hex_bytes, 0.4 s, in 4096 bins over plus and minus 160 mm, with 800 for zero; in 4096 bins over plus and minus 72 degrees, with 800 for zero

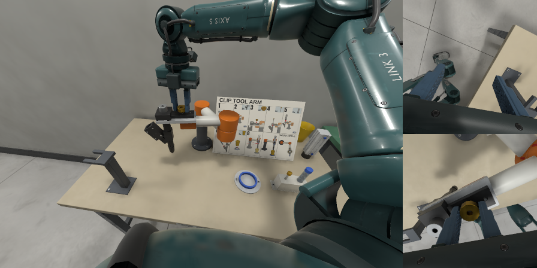R -65 219 388, -1 100 -1, 98 0 -21, 29. L -473 271 70, 0 100 1, -5 -1 100, 78. Base. Head -22 41. Camera 567, 0 65 76, 100 0 0

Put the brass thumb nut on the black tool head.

805805803805800DACFF28008008008008008004AC800800800800800
